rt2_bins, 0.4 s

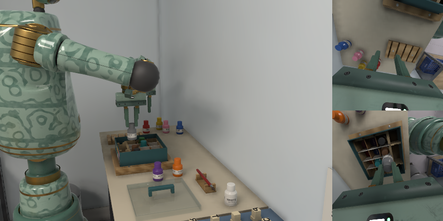R 343 -23 960, -1 -1 -100, -100 0 1, 23. L 434 216 948, 0 0 -100, -100 0 0, 42. Base. Camera 181 -1192 1299, 24 94 -24, 97 -25 -2

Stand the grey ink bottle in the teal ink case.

0 132 142 109 128 128 128 214 146 203 119 128 130 128 159 128 128 128
